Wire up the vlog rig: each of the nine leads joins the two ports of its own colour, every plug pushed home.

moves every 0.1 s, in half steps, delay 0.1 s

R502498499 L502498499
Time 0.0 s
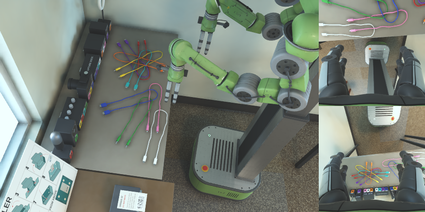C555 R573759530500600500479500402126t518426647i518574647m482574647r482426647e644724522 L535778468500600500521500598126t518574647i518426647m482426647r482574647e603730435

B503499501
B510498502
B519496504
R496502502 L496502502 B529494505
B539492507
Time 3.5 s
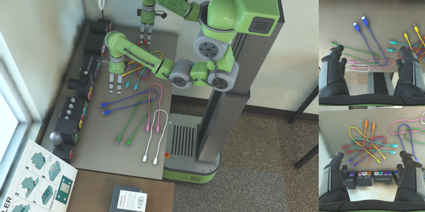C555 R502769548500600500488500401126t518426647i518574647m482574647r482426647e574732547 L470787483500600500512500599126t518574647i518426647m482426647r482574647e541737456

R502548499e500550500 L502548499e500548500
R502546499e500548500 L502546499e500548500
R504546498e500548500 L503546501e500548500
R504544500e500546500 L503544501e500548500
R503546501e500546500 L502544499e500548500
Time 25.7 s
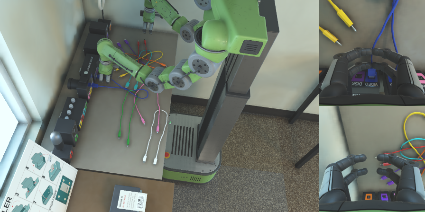C555 R504816607500600500488500401021t518482631i518518631m482518631r482482631e560768556 L449829518496600503487503401000t519507631i518494631m482492630r482508630e517773475

L482494499i500513491r500488492
L478492501m500512493
L476492500i500514491m500513492r500487492
L476488500i500515490m500514491r500486491
L476486500t500490493m500515490r500485490
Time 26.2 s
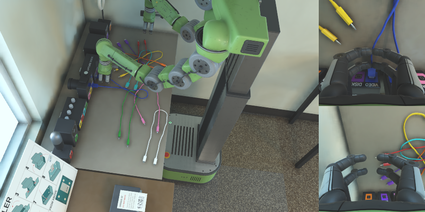C555 R505816607500600500488500401021t518482631i518518631m482518631r482482631e560768556 L449830518496600503487503401000t519507631i518494631m482492631r482508631e516772475

Li500516489r500484489
Lt500489492i500517488m500516489
Li500518488m500517489r500483488
Lt500488492i500518487m500518488r500482487
L478486499t500487491i500519486m500518487
L484488498i500520486m500519486r500481486
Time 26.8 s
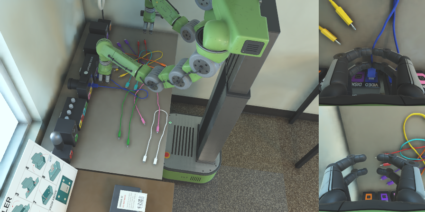C555 R505816607500600500488500401021t518482631i518518631m482518631r482482631e560768556 L449830518496600503487503401000t519506631i518494631m482492631r482508631e516772475

L495490498t500487490i500520485m500520485r500480485
L512496497t500486490i500521484r500479485
L524502496i500522483m500521484r500479484
L530506493t500485489r500478483
L524502496m500522484
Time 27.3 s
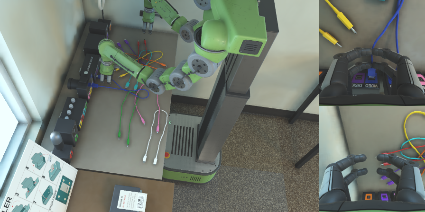C555 R504817607500600500488500401021t518482631i518518631m482518631r482482631e560768556 L451830518495600504487503401000t519506631i518494631m482492631r482508631e519774474

L516498497t500489492i500518488m500517489r500483488
hold
hold
hold
L497498499502500490500
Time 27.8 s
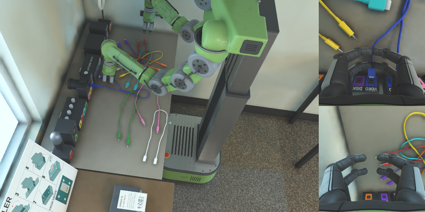C555 R504816607500600500488500401021t518482631i518518631m482518631r482482631e560768556 L454830517495600503487503401000t519506631i518494631m482493631r482508631e521776473

L494496501503500483500
L491494500504500479500
L491494500504498479500
L491494500503498483500
L493496499502500490500
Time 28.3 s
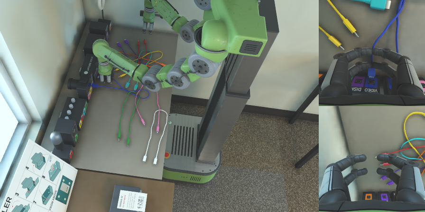C555 R504816607500600500488500401021t518482631i518518631m482518631r482482631e560768556 L452829518511599506488507401000t519506631i518494631m482493631r482508631e512769475

L493496499
L489496500
L488498499
L488498499
L489498500
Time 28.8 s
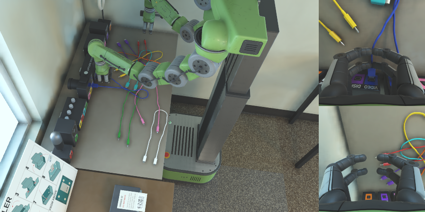C555 R504816607500600500488500401021t518482631i518518631m482518631r482482631e560768556 L450829518513599507488508401000t519506631i518494631m482493631r482508631e509767476

L487496499t500487491i500521485m500520486r500480486
Lt500485489i500523482m500522483r500477483
Lt500483486i500526478m500525479r500474479
Lt500481484i500529475m500528476r500472476
Lt500479482i500531472m500530473r500470472
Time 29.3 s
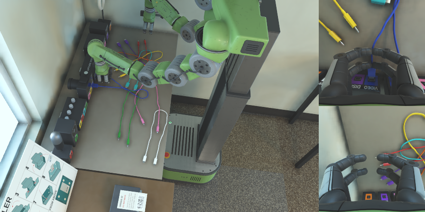C555 R505816607500600500488500401021t518482631i518518631m482518631r482482631e560768556 L450829518514599507488508401000t519506630i518494631m482493631r482508631e508766477

Lt499478481i500531470m500531471r500469470
L493494499r500469471
L499492498
L509492496500500500500
L522492495t501478481
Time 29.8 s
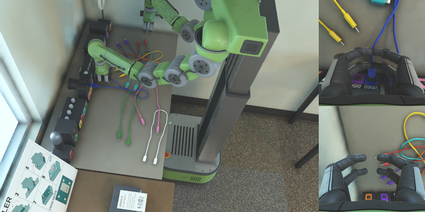C555 R504816607500600500488500401021t518482631i518518631m482518631r482482631e560768556 L450829518513599507488508401000t518506631i518494631m482493630r482508631e509767476

L526496495t501479483i500530472m500529474r500470474
L521494497t500481484i500529475m500527477r500472476
L513496499
hold
Lt500482485i500527477m500526479r500474478
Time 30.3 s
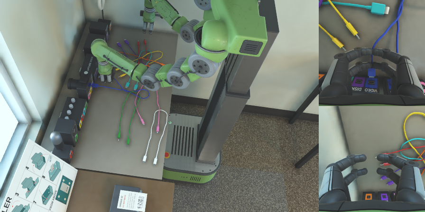C555 R504816607500600500488500401021t518482631i518518631m482518631r482482631e560768556 L454828518513599506488508401000t518506631i518494631m482493630r482508631e512770475

Lt500485489i500523482m500521484r500478484
Lt501489492i500518488m500516489r500483489
Li500518487
hold
L501498497501500502500t500488491m500517489r500483488
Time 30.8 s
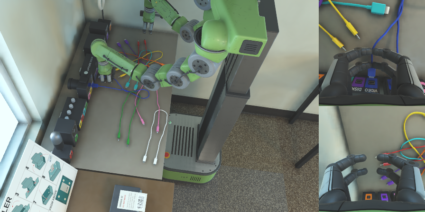C555 R504816607500600500488500401021t518482631i518518631m482518631r482482631e560768556 L454828518513599506488508401000t518507632i518494632m482492631r482508631e512769475

L497498497500498504500
L492498497500498504500
L491498500500500504500
L491500500500500504500
L491500500
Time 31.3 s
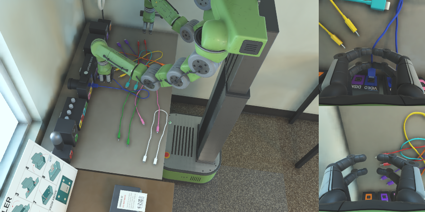C555 R504816607500600500488500401021t518482631i518518631m482518631r482482631e560768556 L452828518510599506489507401000t518507632i518494632m482492631r482508631e512769475

L488498499
L488498499
L489498500
L489498500
L490496498t500487490i500520485m500519487r500481487
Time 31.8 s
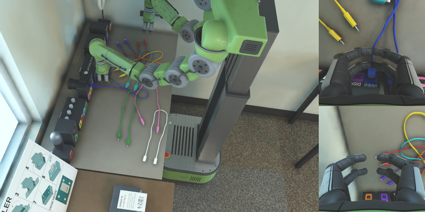C555 R504816607500600500488500401021t518482631i518518631m482518631r482482631e560768556 L449828518510599506489507401000t518507632i518494632m482492631r482508631e510768476

Lt500484488i500523482m500522484r500478483
Lt500482486i500526479m500524481r500475480
L493496499t500480484i500528475m500527477r500473477
Lt500479482i500530472m500529474r500470474
L490494498t501477480i500532468m500532471r500468470
L486494498
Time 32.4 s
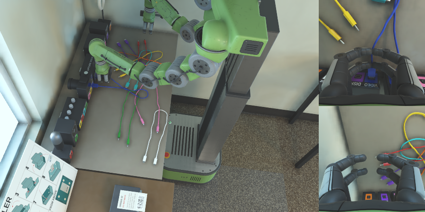C555 R504816607500600500488500401021t518482631i518518631m482518631r482482631e560768556 L449828518510599506489507401000t518506631i518494632m482492631r482508631e510767476

L482494499
L480494500i500533468
L482494499
hold
hold
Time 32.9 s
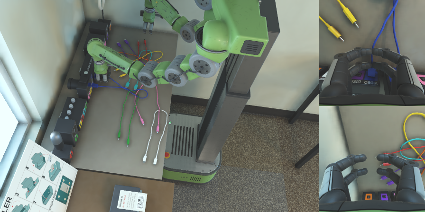C555 R505816607500600500488500401021t518482631i518518631m482518631r482482631e560768556 L447828518510599506489507401000t519506631i518494631m482493631r482508631e508766477

hold
L499500498500500500500
hold
hold
L497500499
L502498499
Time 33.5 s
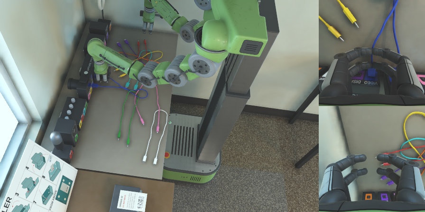C555 R504816607500600500488500401021t518482631i518518631m482518631r482482631e560768556 L447828518510599506489507401000t519506631i518494631m482493631r482508631e508766477

hold
hold
hold
hold
hold
hold
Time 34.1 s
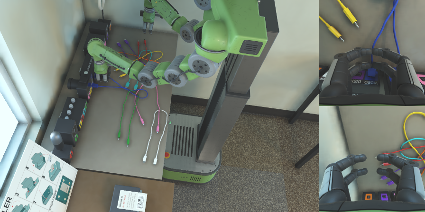C555 R504816607500600500488500401021t518482631i518518631m482518631r482482631e560768556 L448828518510599506489507401000t519506631i518494631m482493631r482508631e509766477

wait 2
R491498491 Lt500479482i500530472m500529474r500470473
R479498479 Lt500490490i500518485m500518486r500482486
R462496454 Lt500504497i500499496m500500497r500500496
R447496431 Lt500510499i500490499m500491500r500508500
R437496414 Lt500510500i500488500m500489500r500509500
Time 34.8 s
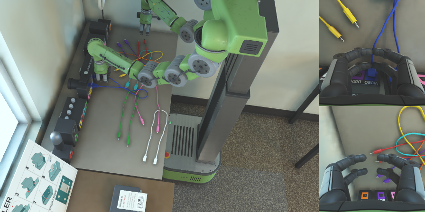C555 R497816599500600500488500401021t518482631i518518631m482518631r482482631e559768555 L448828518510599506489507401002t518510629i518492629m482492629r482510629e509766477

R436498406 L501496497t500509501i500488501m500489501r500510501
R441498406 Lt500503501i500495501m500495501
R450498413 Lt500499500i500499500m500499500r500501500
R465498432 Lt500498500i500501500m500501500
R482498455 Lt500499500r500498500
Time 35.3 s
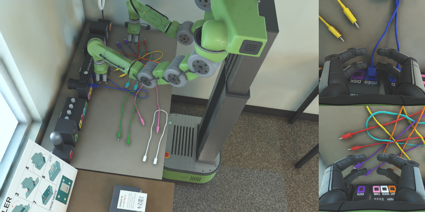C555 R483816577501600501488501401021t518482631i518518631m482518631r482482631e554769552 L447828518510599506489507401018t518517630i518482630m482482630r482518630e509766477

R495498478 Li500501500m500501500
R500498491 L501498497501500502500m500501500
hold
L501494497
L502488499
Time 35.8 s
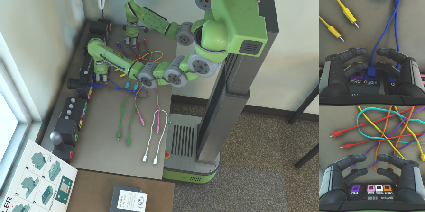C555 R482816575500600500488500401021t518482631i518518631m482518631r482482631e554770552 L447828518509599506489507401017t518517631i518483630m482483630r482517630e509767476

L504480498
R502498499 L511468504500508500500
L521460513500520500500
L544466529499544503500
L566478545498568505500
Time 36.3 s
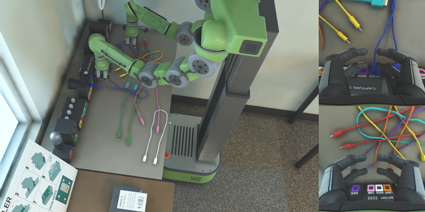C555 R482816575500600500488500401021t518482631i518518631m482518631r482482631e554769552 L452820521509599505474507404017t518517631i518483630m482483630r482517630e511767478

L583490557499584507500
L588496564499592507500
L588500566499596507500
L587500566501596508500
L583506568503590507500
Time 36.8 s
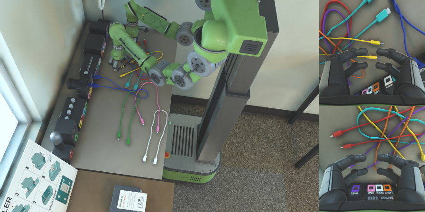C555 R482816575500600500488500401021t518482631i518518631m482518631r482482631e554769552 L473819537503600499412502452017t518517631i518483630m482483630r482517630e524770484

L577510564504580505500
L560512550503556503500
L541510532503532501500
L520506515
L508500503
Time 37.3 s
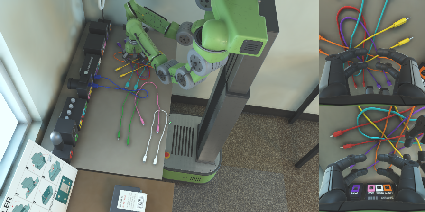C555 R482816575500600500488500401021t518482631i518518631m482518631r482482631e554769552 L486822549500600500400500494017t518517631i518483630m482483630r482517630e531771487

hold
hold
B500499500
B500493500
B500481500
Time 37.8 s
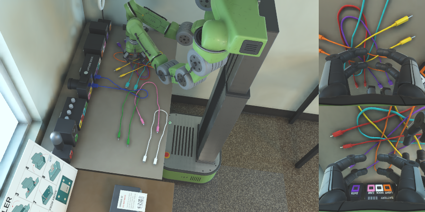C555 R482816575500600500488500401021t518482631i518518631m482518631r482482631e554769552 L486822549500600500400500494017t518517631i518483630m482483630r482517630e531772487

B500468501
B500456501
L502502510498502501500 B500449501
B500445501
B500447502
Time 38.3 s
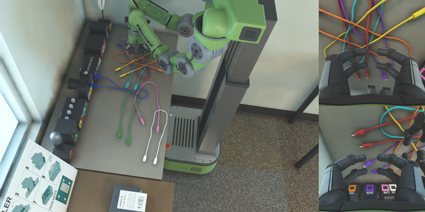C555 R484816594500600500489500401021t518482631i518518631m482518631r482482631e556770569 L488822568500600500400500494017t518517631i518483630m482483630r482517630e533771504

B500452502
L501496493 B499462501
B499473500
B500487500
hold
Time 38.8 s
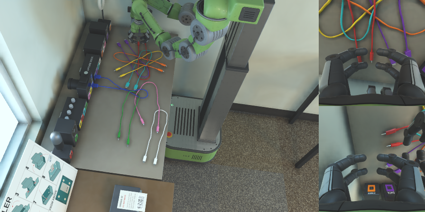C555 R486816615500600500489500401021t518482631i518518631m482518631r482482631e558769592 L491822589500600500400500494017t518517631i518483630m482483630r482517630e536772526

hold
hold
hold
hold
hold
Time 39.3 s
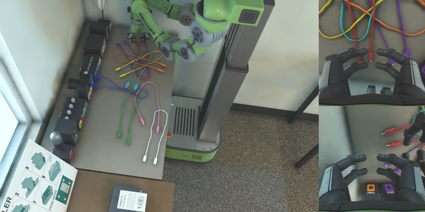C555 R486816614500600500489500401021t518482631i518518631m482518631r482482631e558769591 L490822588500600500400500494017t518517631i518483630m482483630r482517630e536772526

hold
hold
hold
L501504497t500501500i500499500m500499500r500501500
L502514499
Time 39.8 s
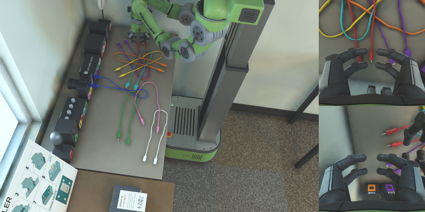C555 R486816614500600500489500401021t518482631i518518631m482518631r482482631e558769592 L490822588500600500400500494017t518517631i518483630m482483630r482517630e536772526

L502528499500502500500t500501500
L501540497t500501500m500499500
L500546496
L501544497
L501534497
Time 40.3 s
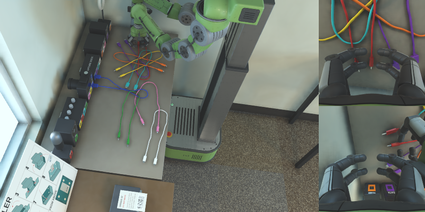C555 R486816614500600500489500401021t518482631i518518631m482518631r482482631e558770592 L490832588500600500400500495020t518518631i518482630m482482630r482518630e536773526

L502520499
L501508497
L501504497
hold
Lm500499501
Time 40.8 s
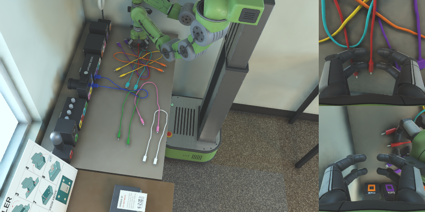C555 R486816614500600500489500401021t518482631i518518631m482518631r482482631e558769592 L490835588500600500400500495019t518518630i518482630m482482630r482518630e536774526

hold
Lt500495500i500505500m500504501r500495500
hold
L504502498i500505500m500505500
Lt500497500i500505500m500505500r500495500
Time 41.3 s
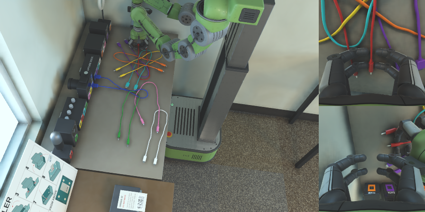C555 R486816614500600500489500401021t518482631i518518631m482518631r482482631e558770592 L490835588500600500400500495010t518513630i518487630m482486630r482513630e536774526

Lt500497500i500505500m500505500r500495500
Li500505500m500499500r500501500
Lt500497500i500505500m500499500r500501500
Lt500496500i500505500
Li500505500
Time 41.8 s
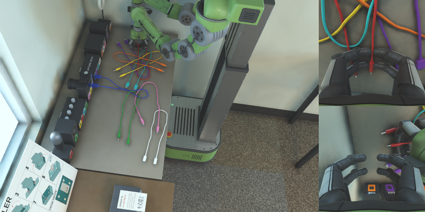C555 R486816614500600500489500401021t518482631i518518631m482518631r482482631e558769592 L490835588500600500400500495001t518510630i518492631m482487630r482513630e536774526

Lt500496500i500505500
Lt500496500i500503500
L501504497t500492495i500513492m500513493r500487493
Lt500484488i500524481m500525483r500475483
Lt500479481i500532469m500531473r500469473
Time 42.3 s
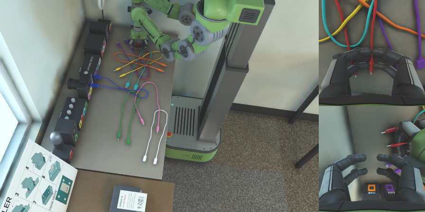C555 R486816614500600500489500401021t518482631i518518631m482518631r482482631e558770592 L490835588500600500400500495000t518506630i518495630m482489629r482510629e536774526

L503490497t500480483i500530472m500530474r500470475
L503468497t500481485i500529474m500530476r500471477
L503432497
L506394495500496500500
L514364492503490503500
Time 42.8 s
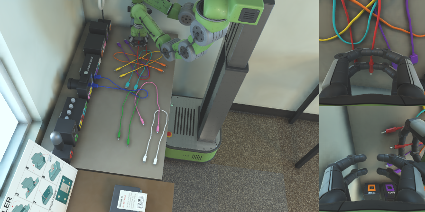C555 R486816614500600500489500401021t518482631i518518631m482518631r482482631e558769592 L491823587500600500400500494000t519506629i518496629m482489629r482510628e536772526

L523352488507484506500
L528352483515482509500
L529352482528480514500
L530354480538480520500
L529356482543480522500
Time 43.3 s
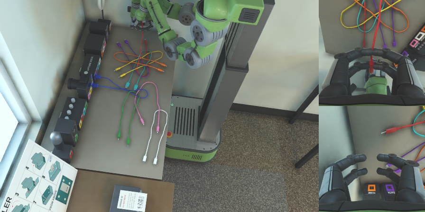C555 R486816614500600500489500401021t518482631i518518631m482518631r482482631e558769592 L496786584488597519403492477000t519506629i518496629m482489629r482509628e541768520

L527354486545482522500
L525354491547484521500
L522354495547486521500
L519354498548488520500
L517354499550490519500
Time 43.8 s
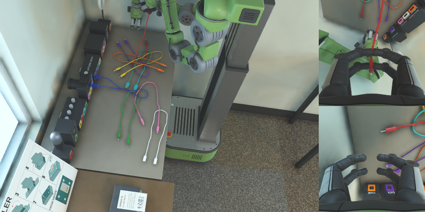C555 R486816614500600500489500401021t518482631i518518631m482518631r482482631e558769592 L501749583466578553409488460000t519506629i518496629m482489629r482509628e544766518

L517354499549492517500
L518354501549494517500
L516354502549496517500
L516352502546496515500
L516350502540498511500
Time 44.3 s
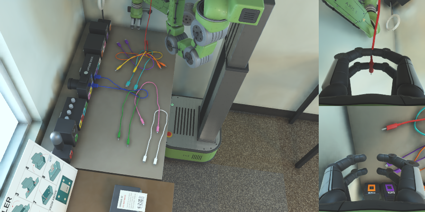C555 R486816614500600500489500401021t518482631i518518631m482518631r482482631e558769592 L504714584454546576413493451000t519506629i518496629m482489629r482509628e539762527

L513350501529498507500
L511348500517500503500
L511354500
L510364498504502500500
L510402498
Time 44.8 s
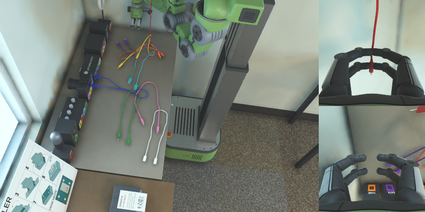C555 R486816614500600500489500401021t518482631i518518631m482518631r482482631e558769592 L507673585452531582413499450000t519506629i518496629m482489629r482510628e535730537

Re500502500 L507456497e522462466
L506520499502500499500
L505574498
L502596495
L501582497
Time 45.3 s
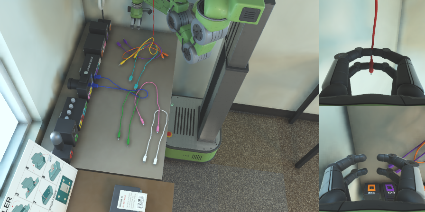C555 R486816614500600500489500401021t518482631i518518631m482518631r482482631e558770592 L508679585453530583413500450000t519506629i518496629m482489628r482510628e539737532

L499548498
L502520499
hold
hold
hold
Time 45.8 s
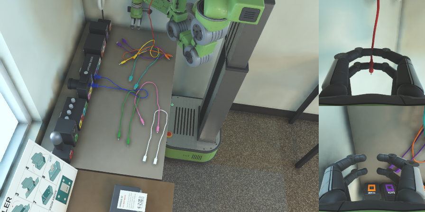C555 R486816614500600500489500401021t518482631i518518631m482518631r482482631e558770592 L507686586453531583413500450000t519506629i518496629m482489628r482510628e539743530

hold
hold
hold
L501520497
R502498499 L496544495498498501500
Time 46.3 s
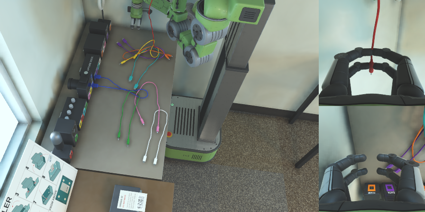C555 R486816614500600500489500401021t518482631i518518631m482518631r482482631e558770592 L507687586453531583413500450000t519506629i518496629m482489628r482510628e539744530

L480576485495494498500
L459598472492488497500
L434606455483480492500
L418598440477474488500
L411590428473472484500
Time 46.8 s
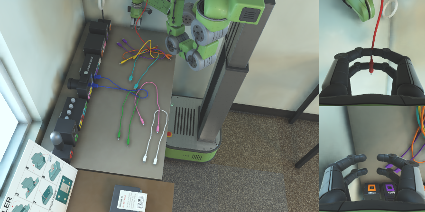C555 R486816614500600500489500401021t518482631i518518631m482518631r482482631e558770592 L494710577445541572420499440000t519506629i518496629m482489628r482510628e539759519

L413586423475472483500
L416584419474472481500
L420584415476472480500
L425582411478472479500
L430582407479472479500
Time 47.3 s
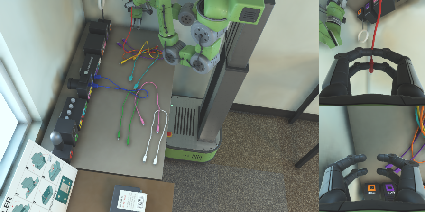C555 R486816614500600500489500401021t518482631i518518631m482518631r482482631e558770592 L474731558439562549435496425000t519506629i518496629m482489629r482510628e537762510

L434582402479472477500
L439584398480472476500
L445582396482472475500
L451582395484472474500
L456580391486472473500
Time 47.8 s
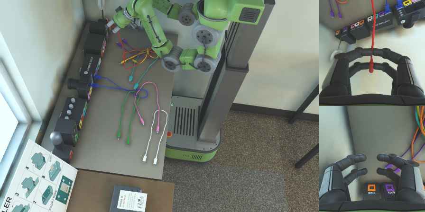C555 R486816614500600500489500401021t518482631i518518631m482518631r482482631e558770592 L457755529448582522455495411000t519506629i518496629m482489629r482510628e535764499

L459580389488474473500
L465582388490476472500
L470582389490478472500
L472584388490480472500
L474586387491484471500
